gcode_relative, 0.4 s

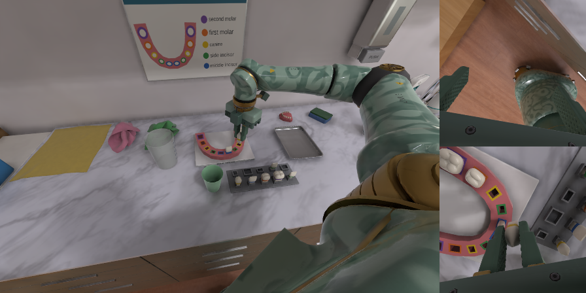R 459 -378 121, 0 0 -100, -99 -16 0, 17. L 406 336 56, 0 0 -100, 0 -100 0, 110. Base. Head -38 45. Camera 158 -50 507, 56 -43 -71, -61 -79 0

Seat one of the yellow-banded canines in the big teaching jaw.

T1 G91 G1 X21.9 Y-24.2 Z-2.1 A-0.2 B-0.2 C14.6 S10.0
